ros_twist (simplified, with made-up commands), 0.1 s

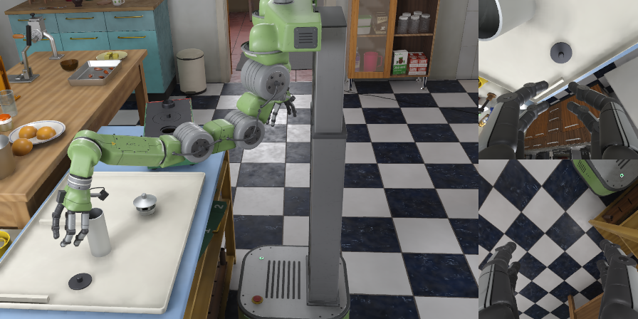R 65 -596 725, 0 0 -100, 69 72 0, 126, tips 18 -74 147, 18 74 147, -18 74 147, -18 -74 147. L 591 615 939, 29 30 -91, -71 70 0, 30, tips 18 23 147, 18 -23 147, -18 -23 146, -18 23 146. Base. Camera -20 1629 1756, 12 -86 -49, -99 -10 -5

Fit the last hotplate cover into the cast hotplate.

right_twist: {linear: {x: 0.000, y: 0.000, z: 0.000}, angular: {x: 0.00, y: 0.00, z: 0.00}}
right_gripper: {position: 0.126}
right_thumb: {thumb_x: 0.000, thumb_y: 0.000, thumb_z: 0.000}
right_index: {index_x: 0.000, index_y: 0.000, index_z: 0.000}
right_middle: {middle_x: 0.000, middle_y: 0.000, middle_z: 0.000}
right_ring: {ring_x: 0.000, ring_y: 0.000, ring_z: 0.000}
left_twist: {linear: {x: -0.005, y: 0.011, z: -0.200}, angular: {x: 0.00, y: 0.00, z: 0.00}}
left_gripper: {position: 0.030}
left_thumb: {thumb_x: 0.000, thumb_y: 0.000, thumb_z: 0.000}
left_index: {index_x: 0.000, index_y: 0.000, index_z: 0.000}
left_middle: {middle_x: 0.000, middle_y: 0.000, middle_z: 0.000}
left_ring: {ring_x: 0.000, ring_y: 0.000, ring_z: 0.000}
cmd_vel: {linear: {x: 0.000, y: 0.000}, angular: {z: 0.00}}
